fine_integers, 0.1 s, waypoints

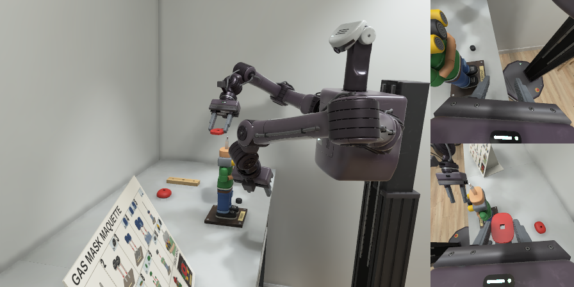R 480 -180 289, 28 62 -74, 91 -41 0, 49. L 358 77 142, -34 -61 -72, -87 49 0, 55. Base. Camera 548 1139 536, -4 -97 -22, -100 4 3
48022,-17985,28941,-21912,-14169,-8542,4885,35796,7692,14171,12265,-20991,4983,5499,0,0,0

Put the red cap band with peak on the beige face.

46173,-13913,31941,-21741,-14251,-8531,3937,35805,7650,14206,12257,-21023,5007,5499,-2,26,5
